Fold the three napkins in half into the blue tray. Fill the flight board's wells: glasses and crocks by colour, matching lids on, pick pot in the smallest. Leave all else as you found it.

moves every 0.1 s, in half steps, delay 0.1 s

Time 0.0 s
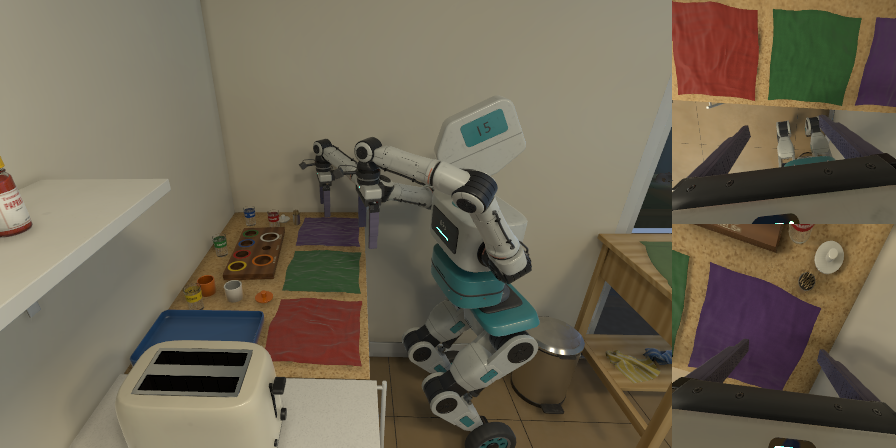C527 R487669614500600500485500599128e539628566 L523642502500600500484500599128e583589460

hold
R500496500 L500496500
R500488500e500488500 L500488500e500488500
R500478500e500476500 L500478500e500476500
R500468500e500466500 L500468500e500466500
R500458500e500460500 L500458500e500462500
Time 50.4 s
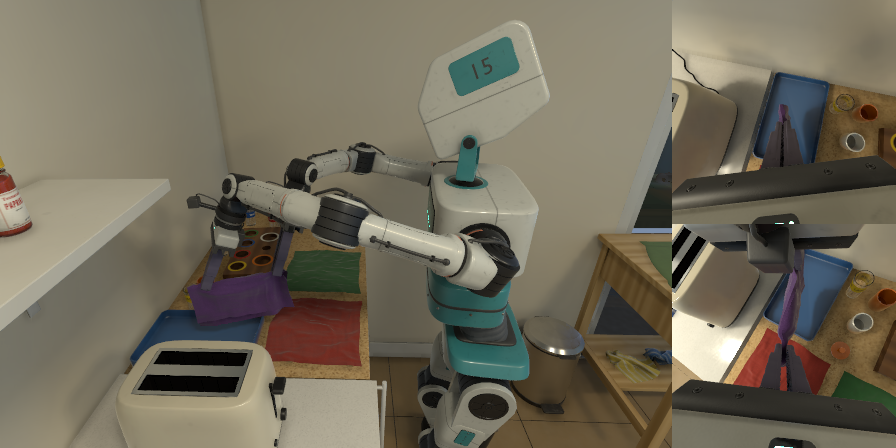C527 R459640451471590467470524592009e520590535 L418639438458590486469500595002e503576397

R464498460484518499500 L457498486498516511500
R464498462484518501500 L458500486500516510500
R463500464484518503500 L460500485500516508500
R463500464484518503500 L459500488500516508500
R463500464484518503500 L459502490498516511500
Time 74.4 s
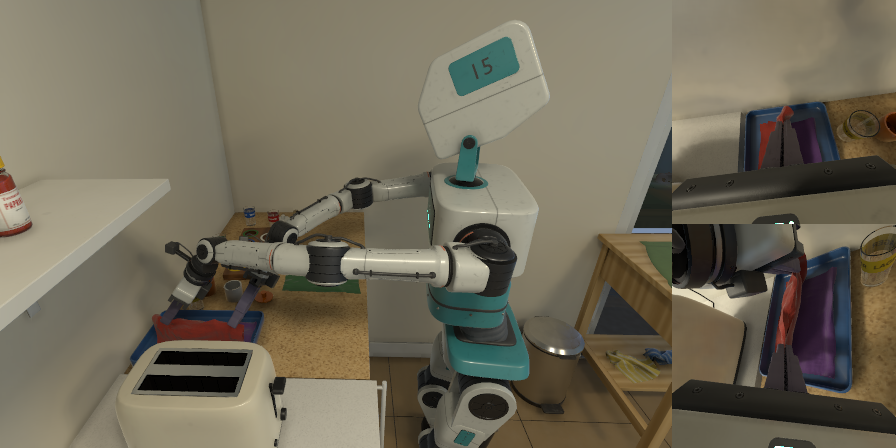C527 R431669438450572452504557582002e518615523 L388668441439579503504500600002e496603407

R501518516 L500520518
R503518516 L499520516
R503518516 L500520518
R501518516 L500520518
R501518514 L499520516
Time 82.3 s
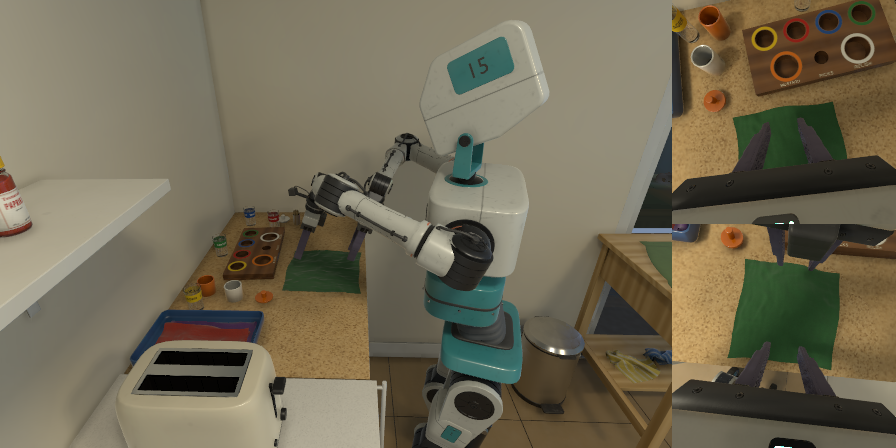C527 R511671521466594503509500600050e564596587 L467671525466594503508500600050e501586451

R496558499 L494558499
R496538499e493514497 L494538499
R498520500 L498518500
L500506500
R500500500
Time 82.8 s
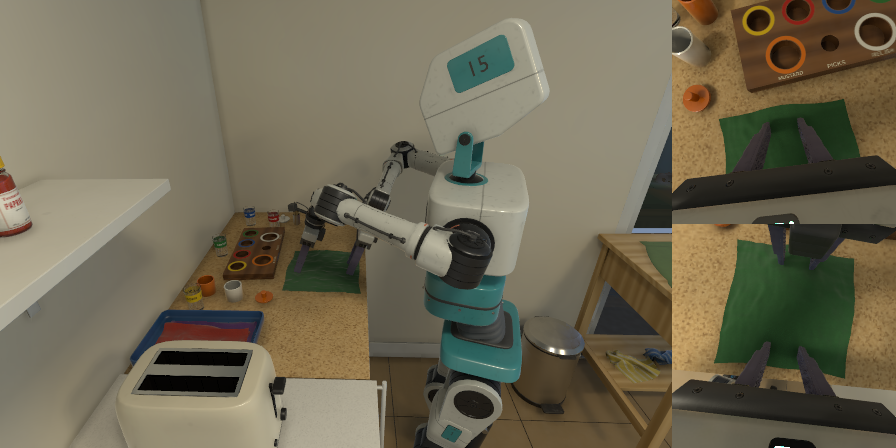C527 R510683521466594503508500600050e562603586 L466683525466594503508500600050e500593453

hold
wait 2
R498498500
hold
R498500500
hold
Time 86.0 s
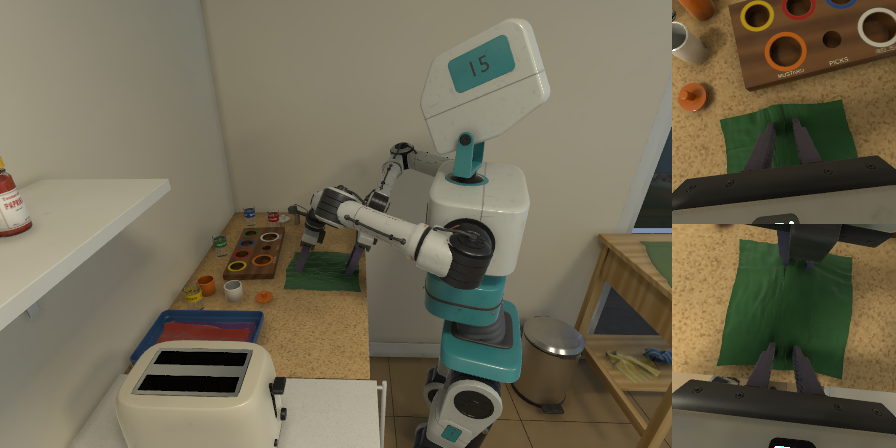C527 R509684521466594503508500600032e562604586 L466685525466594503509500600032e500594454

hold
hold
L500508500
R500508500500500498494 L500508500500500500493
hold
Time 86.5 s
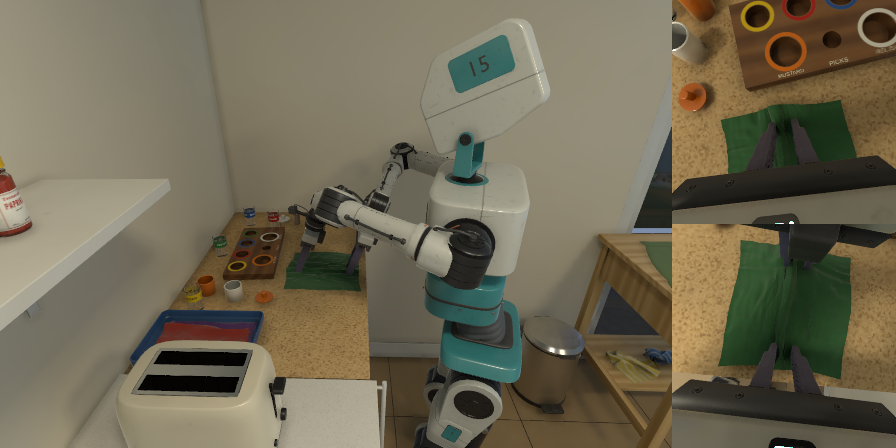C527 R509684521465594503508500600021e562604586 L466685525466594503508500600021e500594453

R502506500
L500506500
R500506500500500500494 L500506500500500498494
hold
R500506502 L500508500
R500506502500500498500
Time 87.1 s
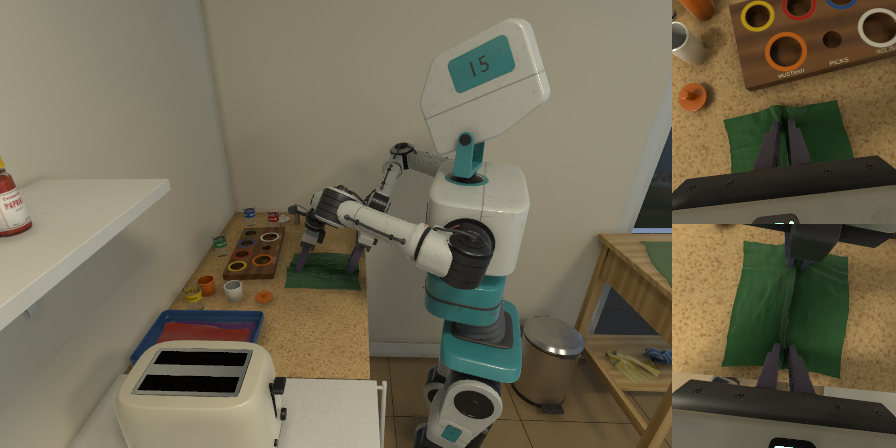C527 R509684520465594503508500600015e561604586 L466685525466594503508500600016e500594453

R500508502500500498494 L500508500500500500494
hold
hold
R501506504 L500508500
R501506504500500498497 L500506500498500498497
L500508500
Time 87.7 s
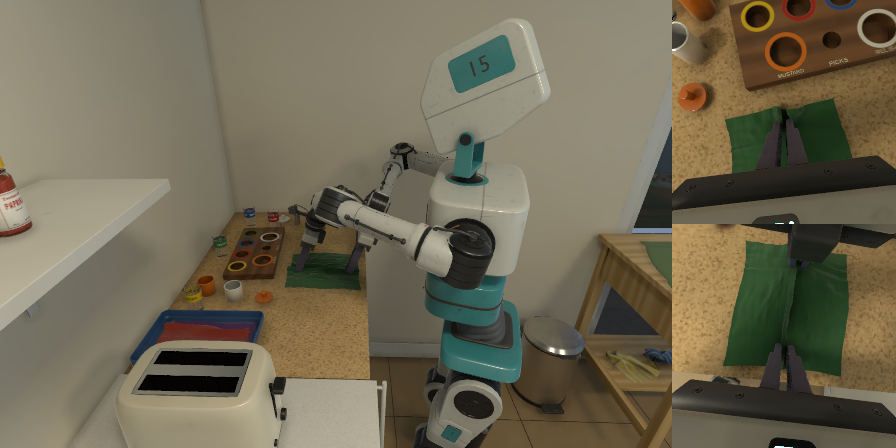C527 R509684520465594503508500600010e562604586 L466685525465594503508499600010e500594453

R501508504 L500508500500500500503
R501508504502502500500
L500508500500500498495
R501506504
L500506500
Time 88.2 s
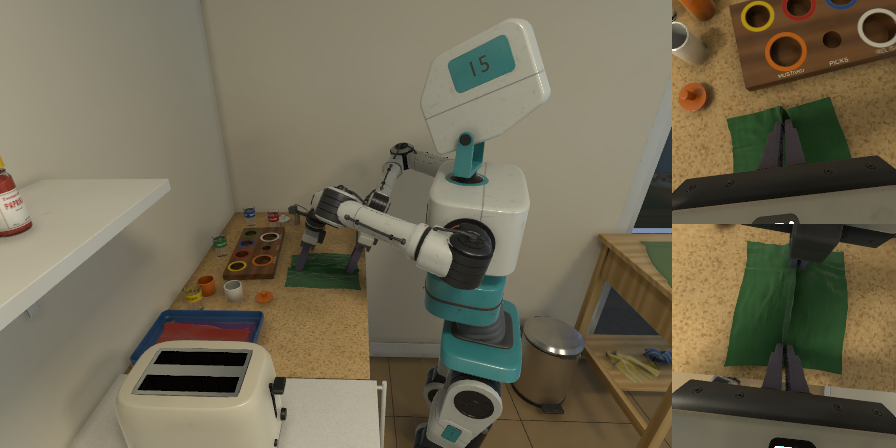C527 R509684520465594503509500600006e561604586 L466685525466594503508500600006e500594454

hold
hold
R501508504
L498508500
hold
R501506504
hold
R501508504
hold
L498506500
hold
R501506504
L498508500
hold
hold
R501508504 L498506500
hold
hold
L498508500
R501506504
hold
hold
R501508504 L498506500
hold
hold
L498508500
R501506504
hold
hold
R501508504 L498506500
hold
hold
hold
R501506504 L498508500
hold
hold
hold
R501508504
L498506500
hold
hold
R501506504 L498508500
hold
hold
hold
R501508504 L498506500
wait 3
R501498504 L498498500
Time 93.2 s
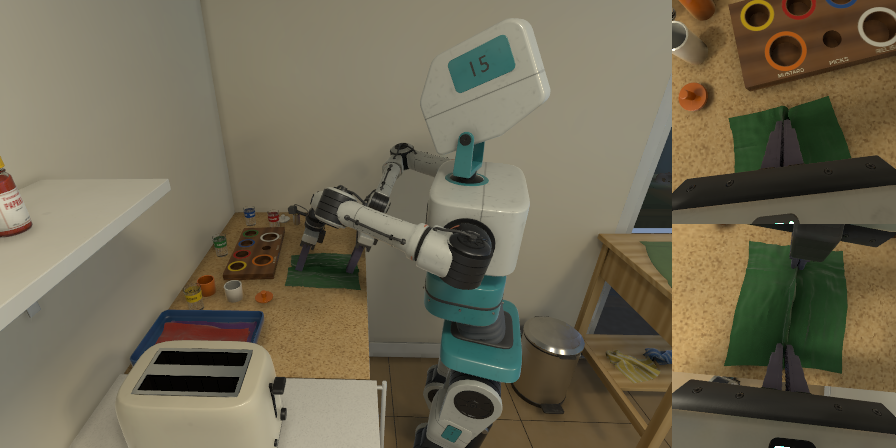C527 R509684520465594503508500600006e561605586 L466685525466594503508500600002e500595454

R501486504 L500486500
R498474502500500500495 L498472500
R500466500 L500464500
R500462500 L502464500
R500462500 L500464500
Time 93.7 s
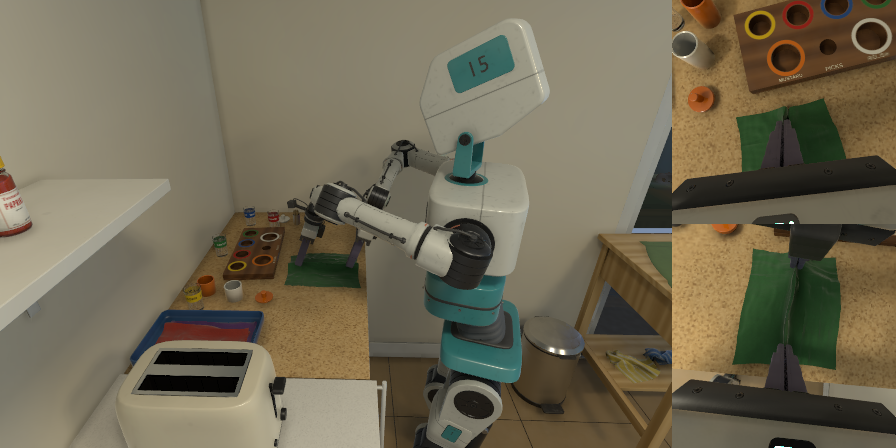C527 R510678521466594503509500600002e562602586 L466679525466594503508500600002e500592453

R500464500 L500464500
R500464500 L500462498
R500464500 L500464500
R500464500 L500464500
R500464502 L500464500
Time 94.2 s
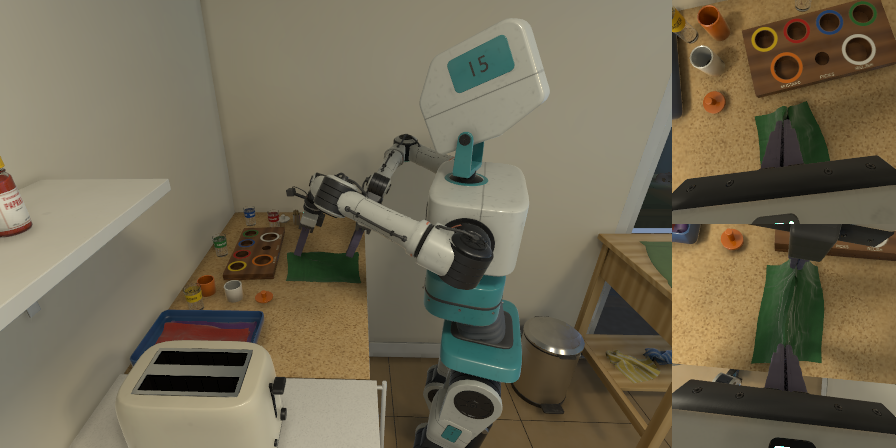C527 R510668521466594503509500600002e563597587 L466668525466594503508500600002e501586451

R500464500 L500464500
R500464500 L500464500
R500464500e506476497 L500464500
R498464500e506476497 L500462500
R498462498e504480497 L498462498
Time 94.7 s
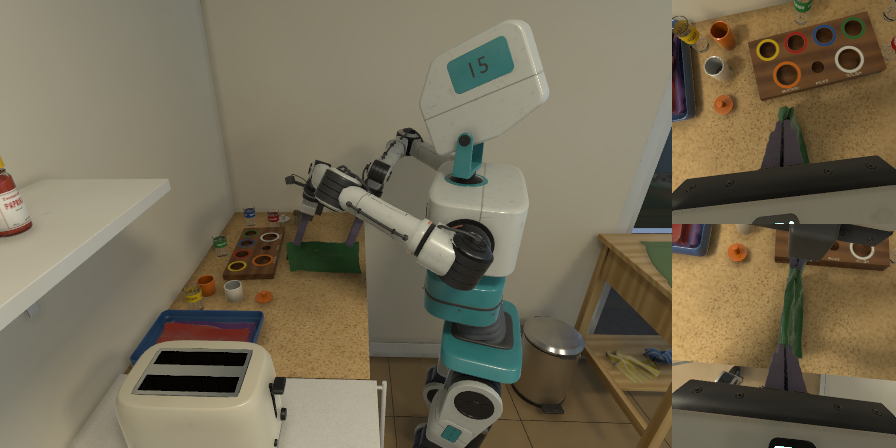C527 R510658521466594503509500600002e565591586 L466658525466594503508500600002e502582450

R499464496e501480496 L497464496
R499466494 L497466494
R496466491 L496466491
R493466487 L495466487
R493468483 L495468485
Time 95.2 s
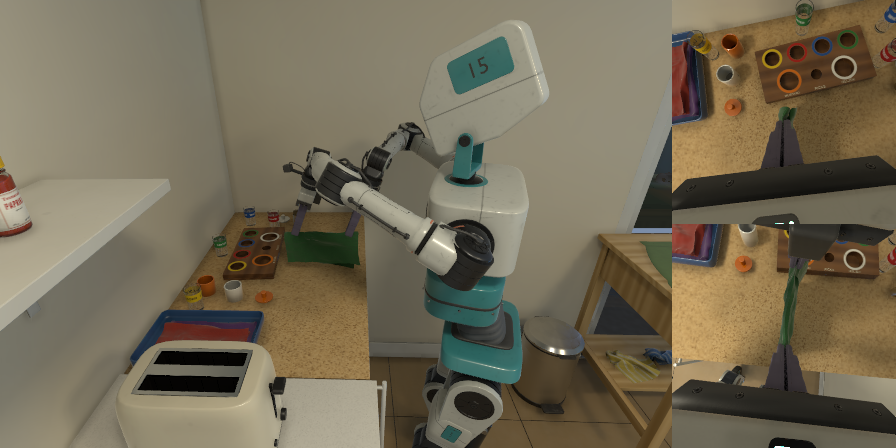C527 R509648519466594503509500600002e565586585 L465648523466594503508500600002e502577448

R495468483 L495470483
R493468483 L494468481
R493472483 L493470483
R493478485 L493478485
R496484489 L496484491
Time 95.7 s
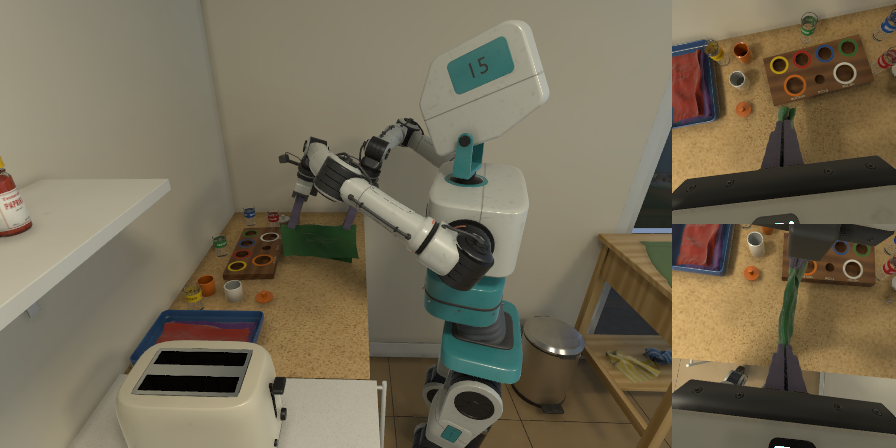C527 R507639514466594503509500600002e562581581 L463639518466594503508500600002e502573443

R499492494 L499492496
L500498498
hold
hold
hold
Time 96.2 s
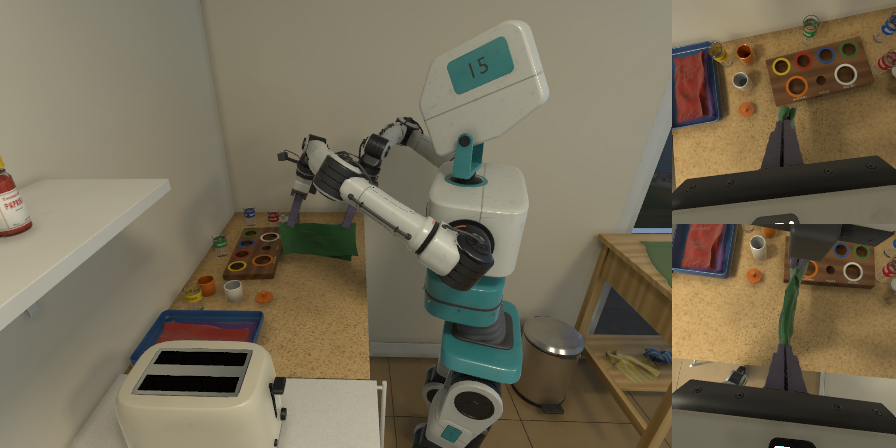C527 R507638513466594503509500600002e561580579 L463638517466594503508500600002e502572442

hold
hold
R500502502
hold
hold
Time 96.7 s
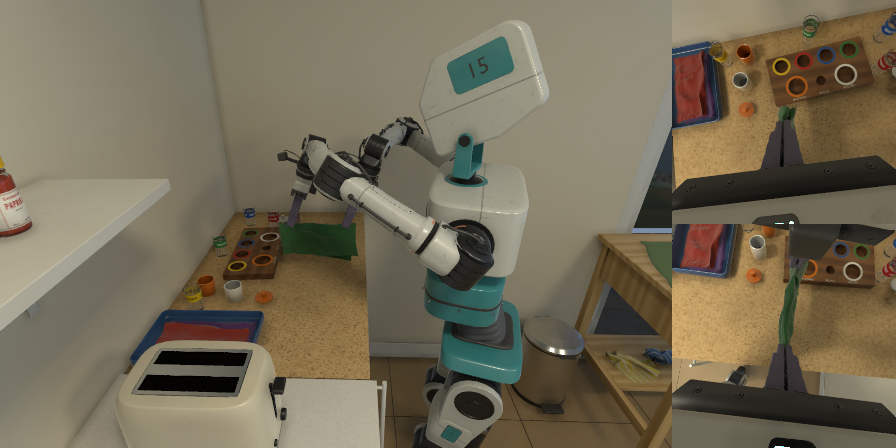C527 R507638513466594503509500600002e561580580 L463638517466594503508500600002e502572442

hold
hold
hold
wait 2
B500500503
B500500514
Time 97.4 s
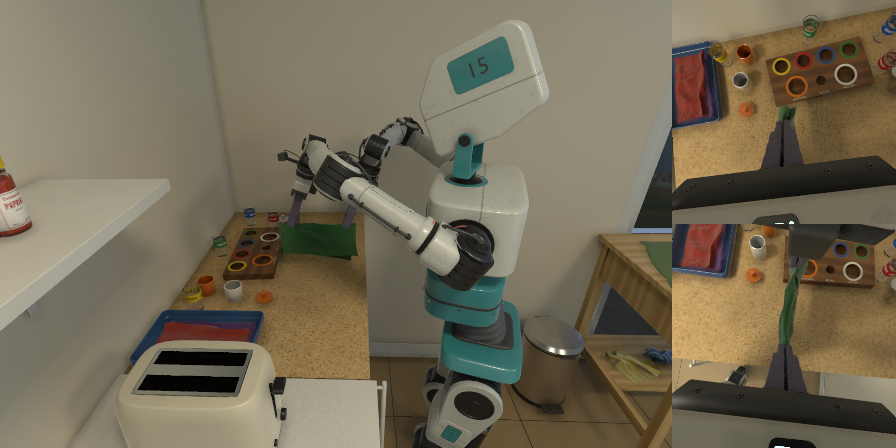C527 R507638513466594503509500600002e561580580 L463638517466594503508500600002e502572442

B500500532
R497500496 L497500496 B500500546
B500500552
B500500547
B500500533
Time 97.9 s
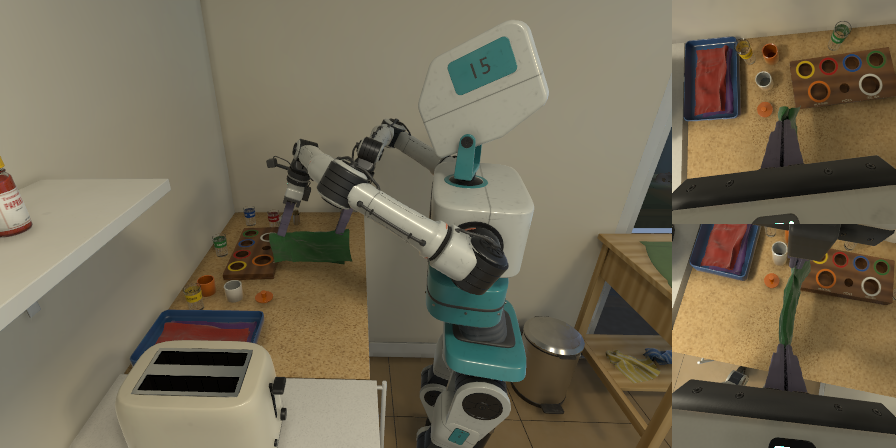C527 R501638501466594499496500600002e546580574 L457638500466594499496500600002e505572430

B500500514
R503500504 L501500504
L501500504
hold
hold
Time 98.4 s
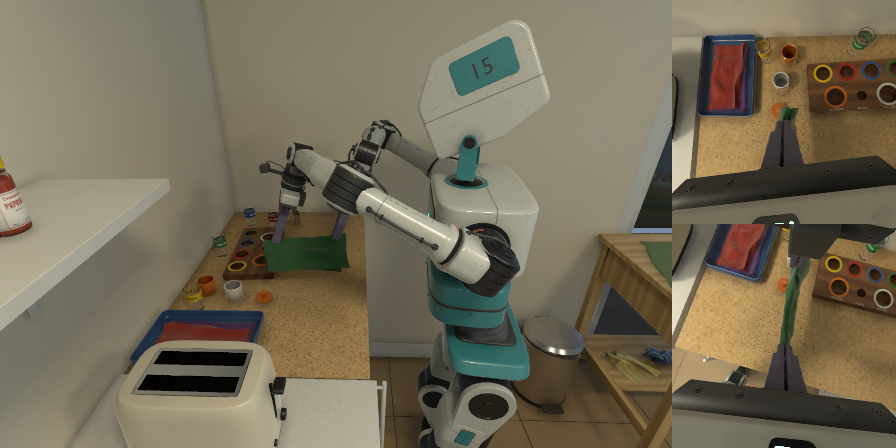C527 R499638496466594497490500600002e539580571 L455638492466594496490500599002e507572425

hold
hold
hold
hold
hold
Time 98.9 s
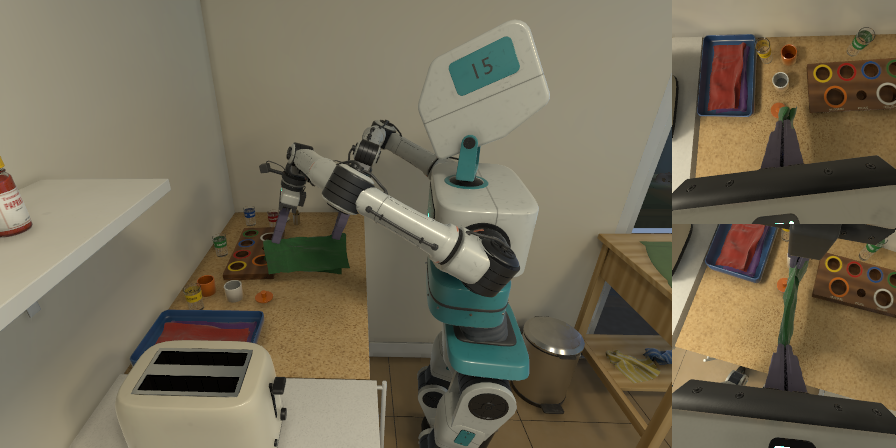C527 R499638496466594497490500600002e539580571 L455638492466594496490500599002e507572425

hold
hold
hold
hold
hold
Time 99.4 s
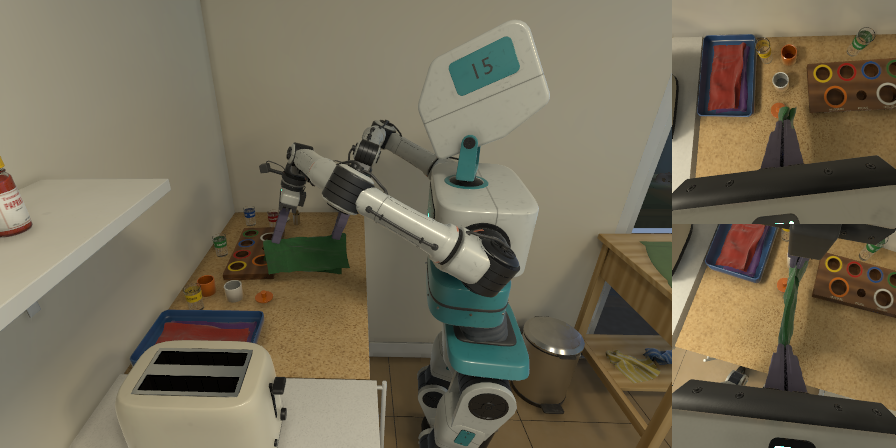C527 R499638496466594497490500600002e539580571 L455638492466594496490500599002e507572425

hold
hold
hold
hold
hold
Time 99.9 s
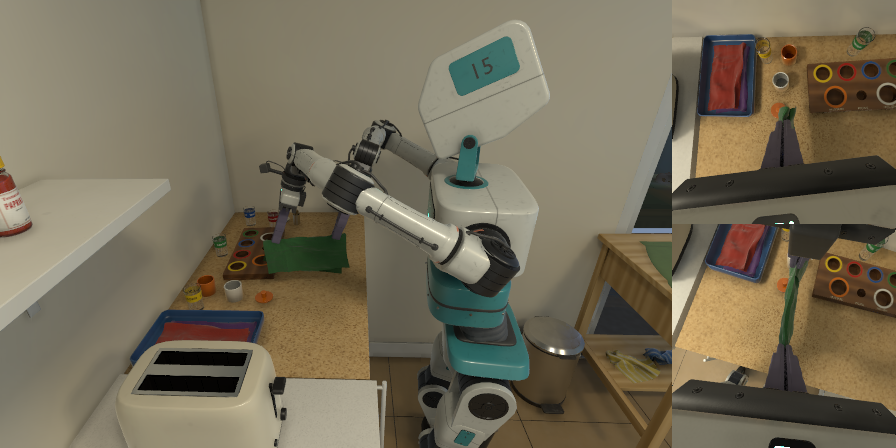C527 R499638496466594497490500600002e539580571 L455638492466594496490500599002e507572425

hold
hold
hold
hold
hold
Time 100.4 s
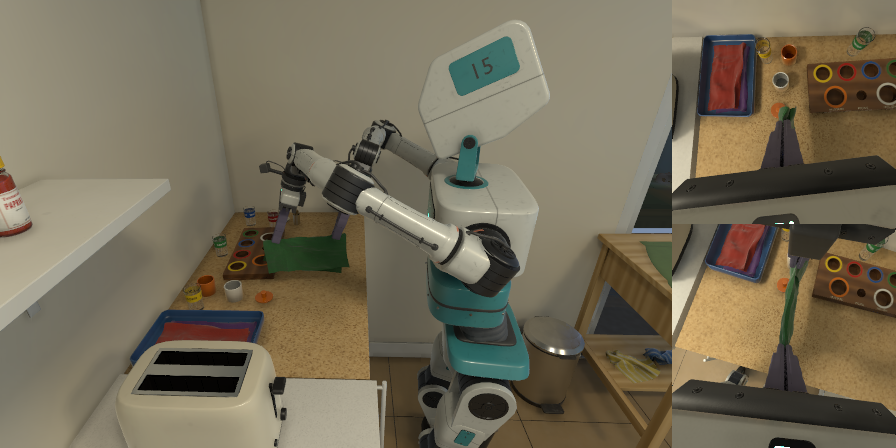C527 R499638496466594497490500600002e539580571 L455638492466594496490500599002e507572425

hold
hold
hold
hold
hold
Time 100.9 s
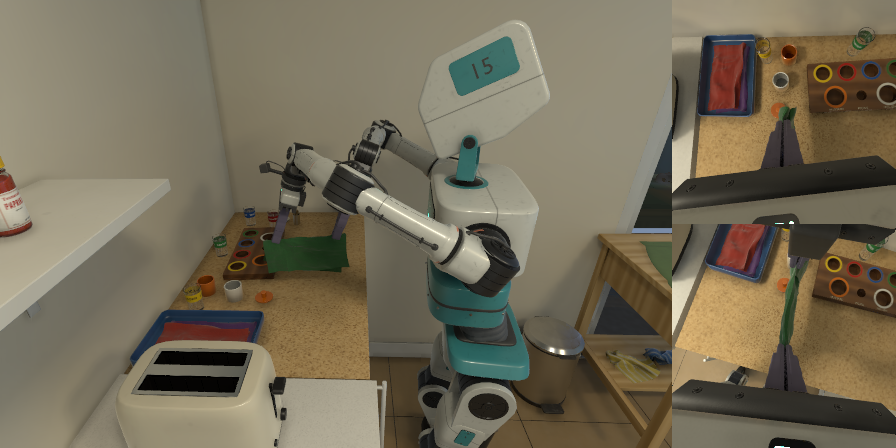C527 R499638496466594497490500600002e539580571 L455638492466594496490500599002e507572425

hold
R501500485498500500500 L501500485
R504500467496502501500 L503500471500502502500
R503500451496504501500 L502500457500504502500
R501500441494504501500 L500500447500504502500
R498500439492504502500 L498500445500504502500
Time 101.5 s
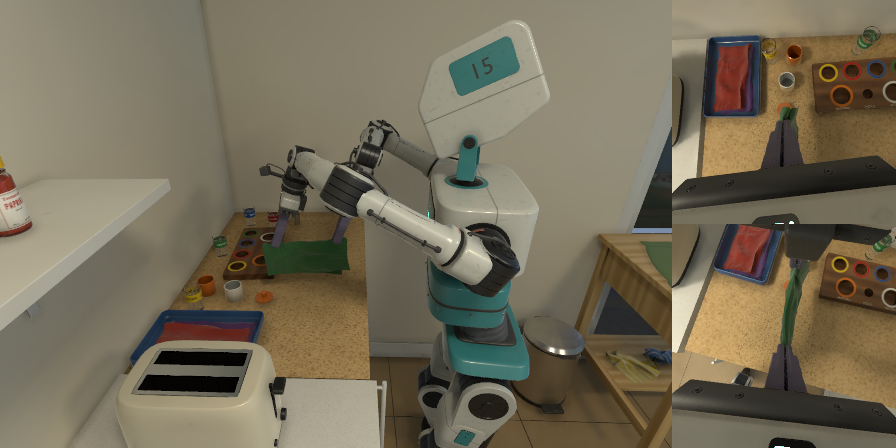C527 R499638488465594495492502600002e536579566 L455638484465594497492500600002e506570418

R494500440490504502500 L495500444498504502500
R490500439490504502500 L491500445498504502500
R488500439490504502500 L488500447498504502500
R486500440490504502500e483494456 L485502446498504502500
R483500442490504502500 L481502447499504504500
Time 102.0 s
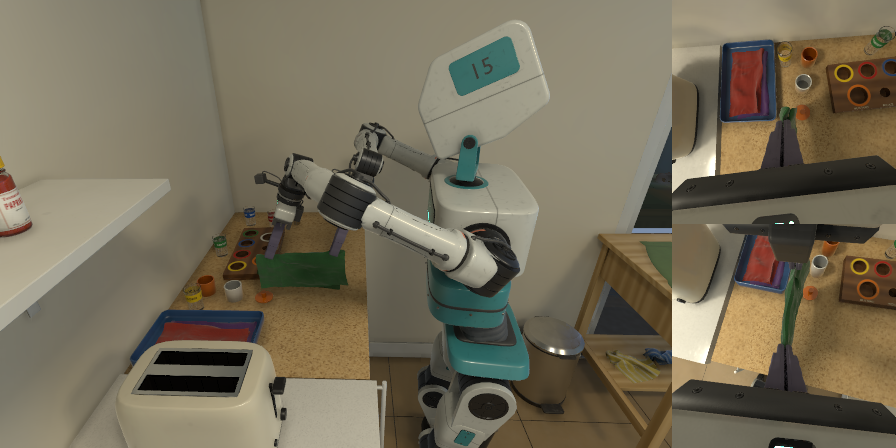C527 R497638471464593489496510599002e529579554 L453638469462593499496500600002e506568402

R477500443488504502500 L476500450499504504500
R471502447488504502500 L470500453499504504500
R464502450488504502500 L465502456501504504500e505502464
R460502453491504504500 L461502459501504504500
R459502455491504504500 L458500461499504506500
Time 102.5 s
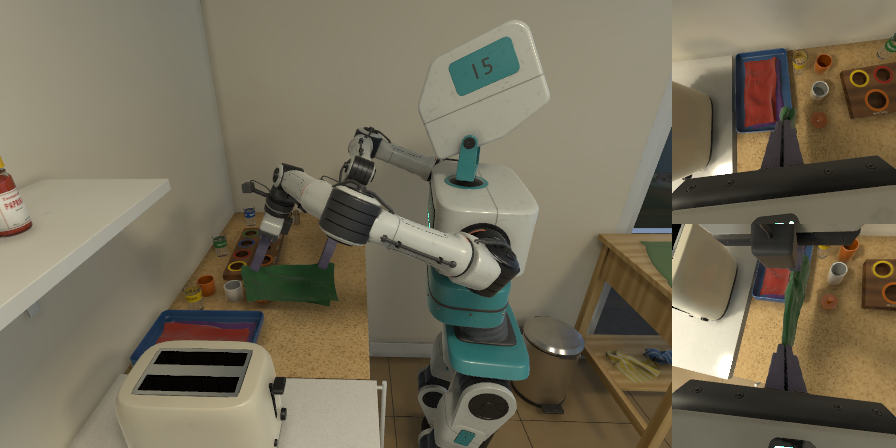C527 R489638456462591482500520598002e525580544 L445638456459591500500500600002e507569390

R455502458489504504500 L454502464499504506500
R454502460488504502500 L453502466501502506500
R452500462490504502500 L451502467501502506500
R450500465491502504500 L451502469499502506500
R448502465489502504500e493512477 L449502469499502506500
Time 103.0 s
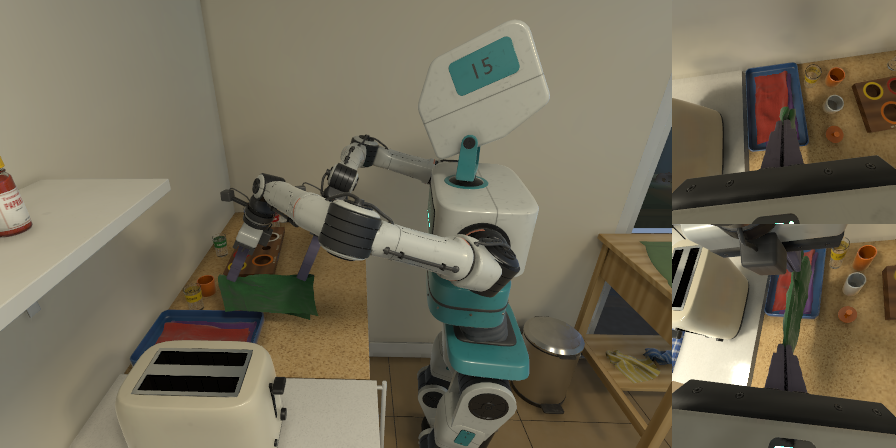C527 R476639445459588475504529596002e521584535 L432639446454589502503500600002e506573384

R447502468489502504500 L448502471499502506500
R447502470488502502500 L448502471501502506500
R448502471486502503500 L446502472502500508500
R446502474487502505500 L444502474500500508500
R444502476487502505500 L444500476500500508500
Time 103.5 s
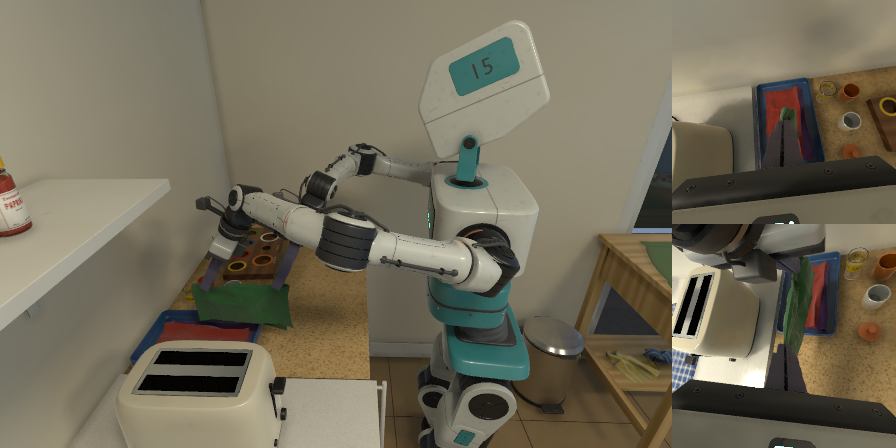C527 R461640436456584467505539592002e519589529 L417640438449586503505500600002e505577383

R442500477487502505500 L445500478500500510500
R442502477485502505500 L443502479500500510500
R443502479485502505500 L443504479500500510500
R443504479487502505500e499516476 L441504479502500510500
R443506479487502505500 L441504479502500508500
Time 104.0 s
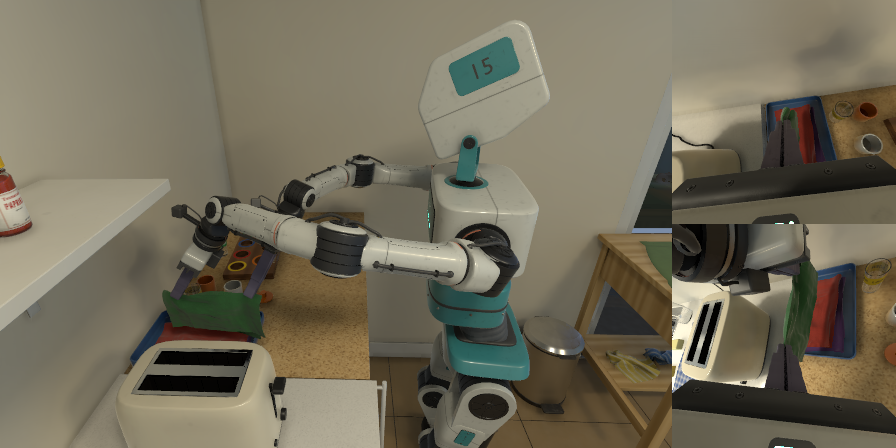C527 R445640430453577457504551586002e518596522 L402641432442582503505500600002e502583386

R445508480489502504500 L445510480500500508500
R450516481490500502500 L448516484500500508500
R460530485 L458530486
R476544490 L474544491
R489538494 L487542496
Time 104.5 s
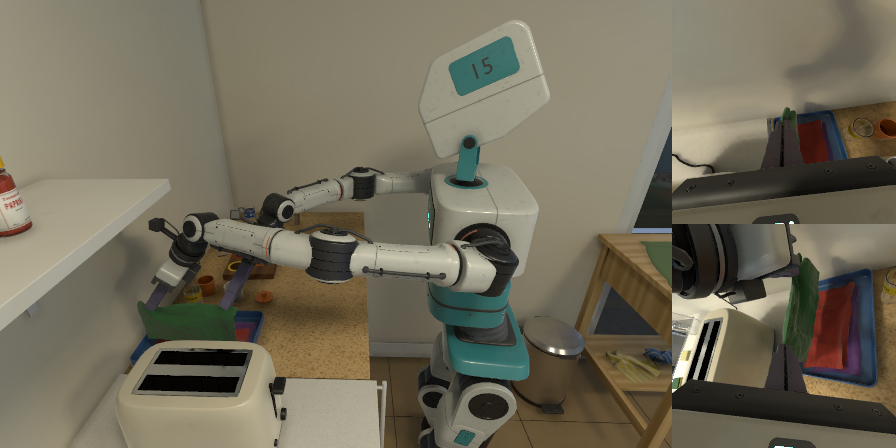C527 R432646425451573451504557582002e518603512 L388646427439579503505500600002e498591393

R496526499 L494530499
R500514498 L498514498
hold
R500500500
L500500500
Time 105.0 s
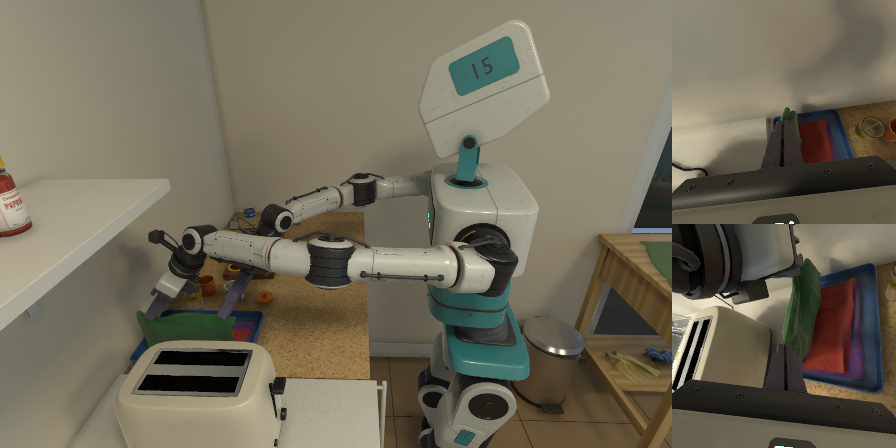C527 R431651425451572451504557582002e519606509 L387652427438579503505500600002e498595395

hold
hold
hold
R500506502500502500500 L500506500
R500514502 L500514502
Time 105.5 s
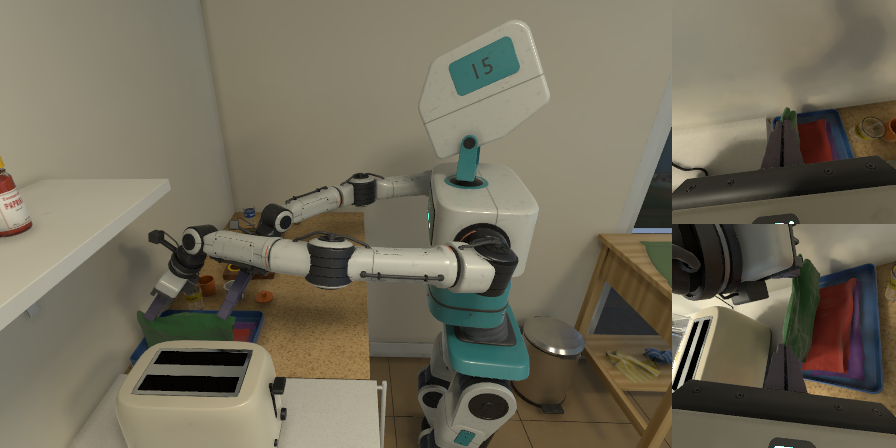C527 R431651425451572452504557582002e519606509 L387652427438579503505500600002e498595395

R501520504 L499522504
R501524506 L499524506
R502524512 L500524512500500498500
R501520516 L501520516
R502516520 L500516520
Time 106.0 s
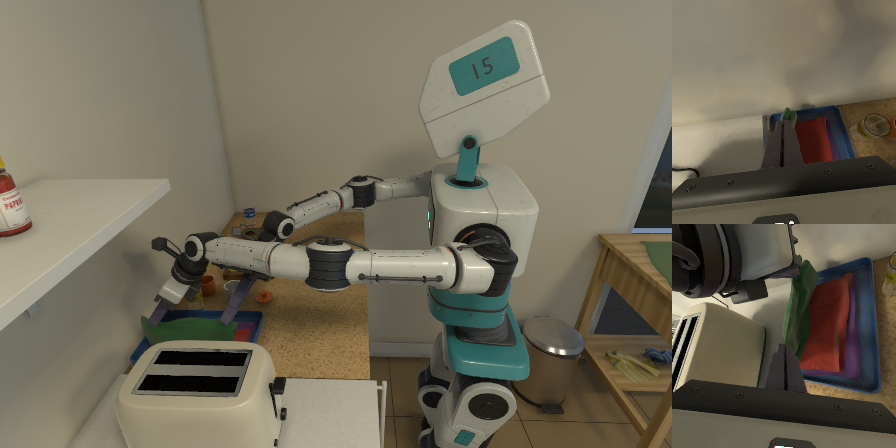C527 R431657427450572452504557582002e518609512 L387658429439579503505500600002e497597396

R502516520 L500516520
R500518522 L500516520
R502516520e499500525 L500516520
R502516520e498500523 L500516520
R502516520 L500518520
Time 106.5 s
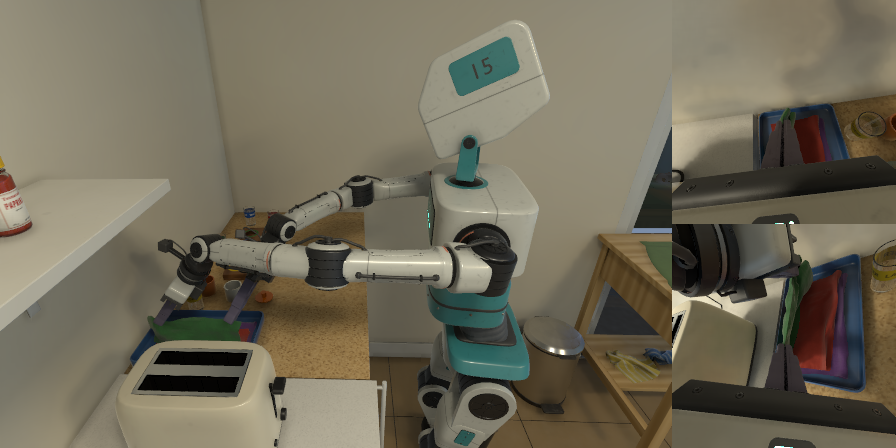C527 R431662433450572452504557582002e518611518 L387662435439579503505500600002e496600401

R500518520 L500518520
R502518520 L500516518
R502518520 L501516518
R501518518 L501518518
R501518518 L500520518
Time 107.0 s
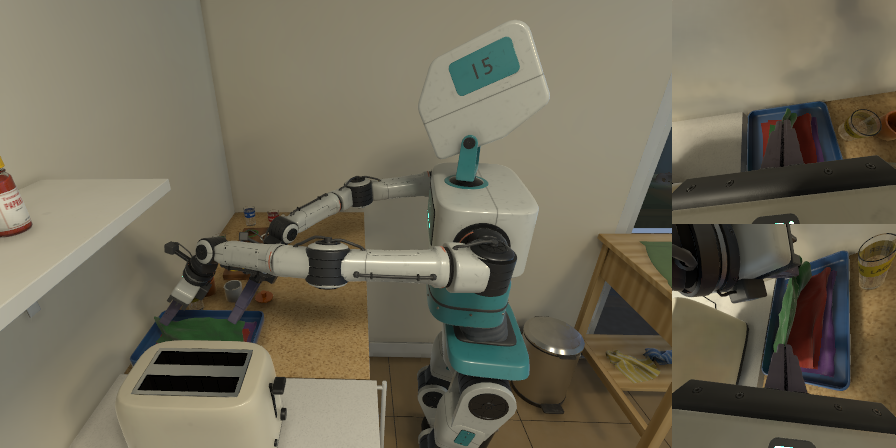C527 R432667438451572452504557582002e518614524 L388667440439579503505500600002e496603405

R501520518 L500520518
R501520518 L501518518
R501520518 L501518518
R501520516 L499520516
R500520518 L499520516
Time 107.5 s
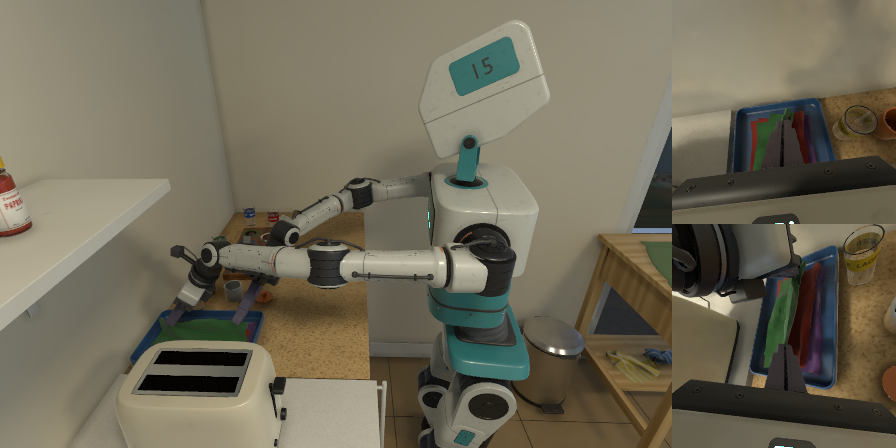C527 R432672443451572452505557582002e518617528 L388672445439579503505500600002e496607411

R501520518 L499520516
R501518518 L500516518500500502500
R501514514 L501512514
R502508510 L500510510
R501504504
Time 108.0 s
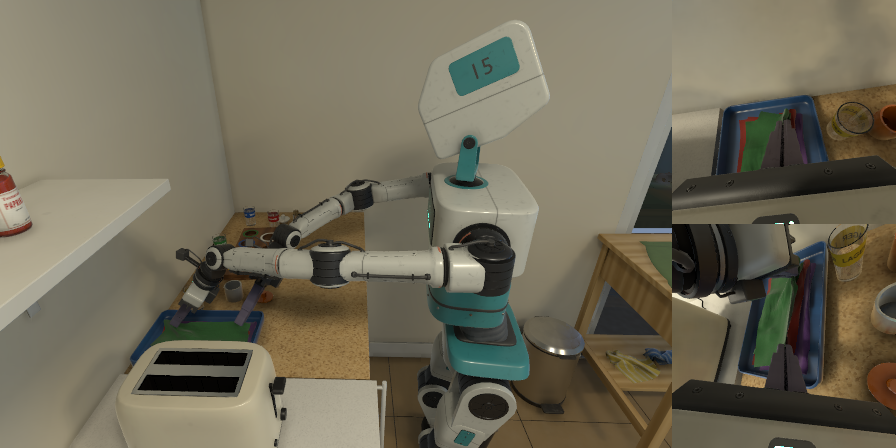C527 R432677448451572452504557582002e519620532 L388677449439579503505500600002e497610416

R500502502
hold
hold
R500500500500500500522 L500500500500500500522
hold
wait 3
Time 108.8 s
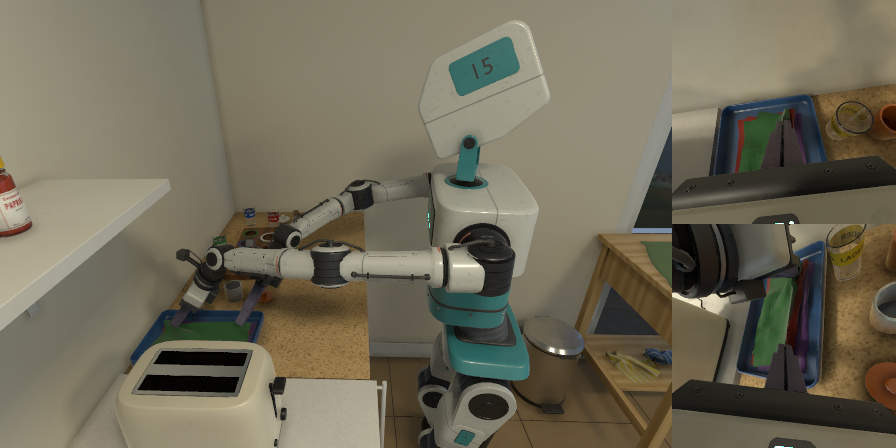C527 R432677448451572452505557582005e519620532 L388677450439579503505500600008e497611417

hold
hold
hold
R503496506 L503496504
R507490513 L507490507
R510482520 L512480508
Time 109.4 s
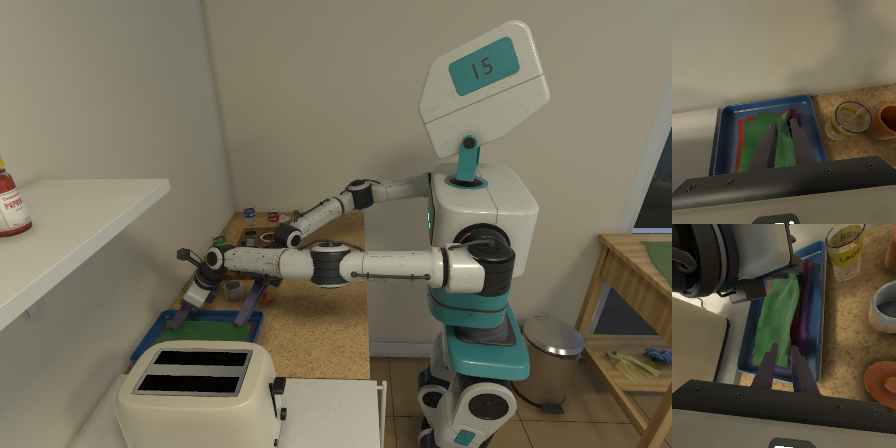C527 R433676449451572452505557582024e519620533 L389677450439579503505500600024e497611417

R512474522e502480532 L516472509
R512468522e502474532 L520466506
R514466520 L519464502
R513462516500500500500 L516464501e499460482
R513462516 L517462503
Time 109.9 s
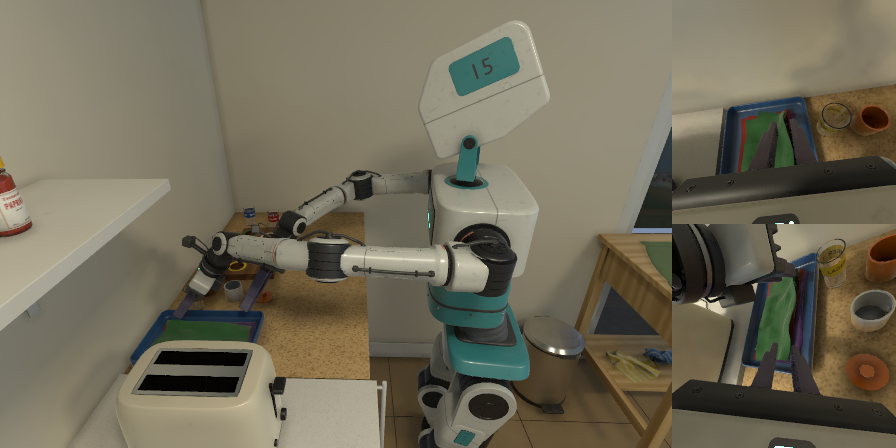C527 R436669455450572452505557582024e520615542 L393668452438579503505500600024e496602410

R511462514 L515460501
R511462512 L513460502
R508460509 L511458502
R507458507 L510458500
R505464505 L508464500
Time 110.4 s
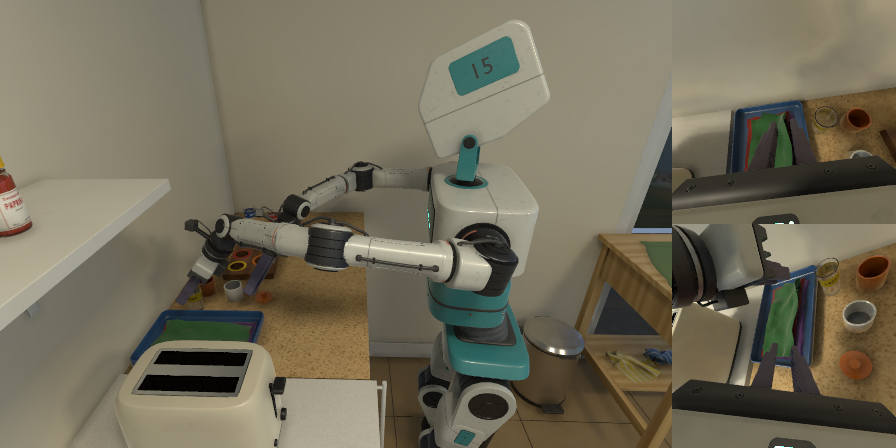C527 R439658458450572452504557582024e521609547 L397657452438579503505500600024e497593405

R504474501 L504474499
R502486500 L502486500
hold
R500498500 L500498500
hold
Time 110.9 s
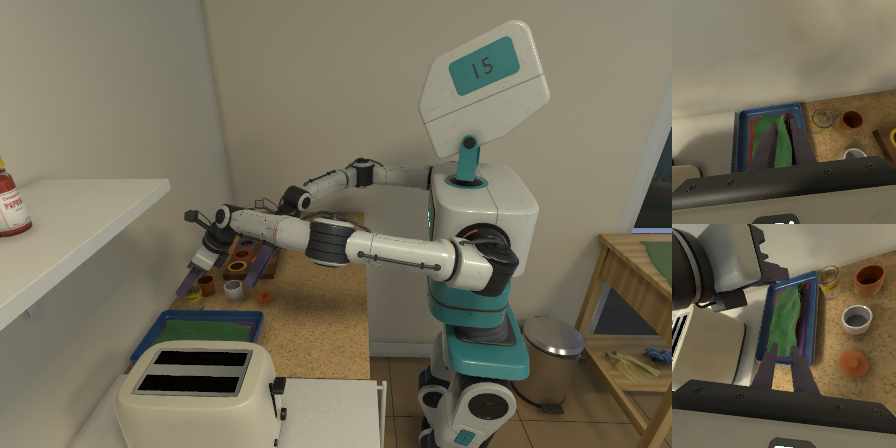C527 R440652458450572452504557582024e521607548 L398652452439579503505500600024e498589404

hold
R497508496504500499503 L494510499
R492518491508500500504 L490520500500500500504
R491524487512500500500 L486530501
R491528485512500500506 L484536501500500500505
R489530486512498500500 L484538501
